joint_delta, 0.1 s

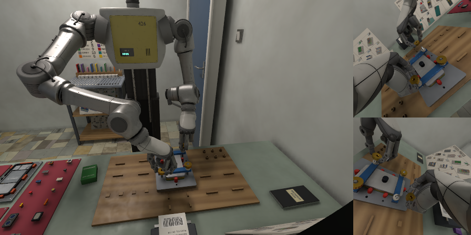R joints 61 25 -81 87 65 -40 0, 611 83 96, 0 0 -100, 25 97 0, 20, tips 16 33 134, 26 69 135, 7 70 135, -11 47 60. L joints -6 13 -24 127 0 -79 18, 467 191 93, 0 -2 -100, -99 17 -1, 21, tips 15 -31 134, 26 -68 136, 7 -67 135, -11 -46 60. Torso joints 841. Base. Camera 1088 63 544, -88 14 -45, 15 99 1

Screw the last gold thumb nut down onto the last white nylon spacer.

R526506492504615495355485t501516495i498490497m499493497r500499500 L500500500500500500500485t499489497i498510497m500501500r500500500 B500500500
